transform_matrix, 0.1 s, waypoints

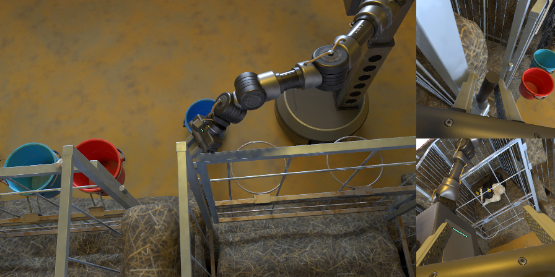R 313 -89 1566, 2 91 -41, 94 -15 -30, 110. L 740 705 1352, 70 41 -58, 38 -91 -18, 29. Camera 617 1137 2560, 4 -37 -93, -100 6 -7
right matrix: 0.334 0.943 0.018 0.313 0.386 -0.154 0.910 -0.089 0.860 -0.297 -0.415 1.566; gripper: 0.110
left matrix: 0.600 0.378 0.705 0.740 0.089 -0.907 0.411 0.705 0.795 -0.184 -0.578 1.352; gripper: 0.029

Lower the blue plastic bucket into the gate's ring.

right matrix: 0.333 0.943 0.017 0.313 0.385 -0.153 0.910 -0.091 0.861 -0.297 -0.414 1.566
left matrix: 0.599 0.380 0.705 0.719 0.091 -0.907 0.411 0.686 0.795 -0.183 -0.578 1.362
